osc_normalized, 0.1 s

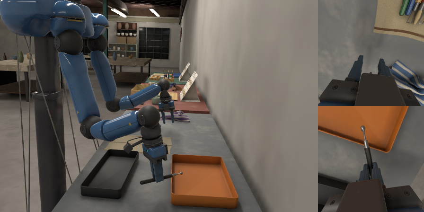R 482 -473 884, 17 2 -99, 48 -88 7, 12. L 504 259 882, 17 0 -99, -99 0 -17, 42. Base. Camera 517 -1359 1342, -4 97 -22, 100 5 4

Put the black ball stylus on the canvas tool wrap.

[-0.017, 0.128, -0.002, -0.006, -0.006, 0.068, 0.80, 0.000, 0.000, 0.000, 0.000, 0.000, 0.000, 0.11, 0.000, 0.000, 0.000]
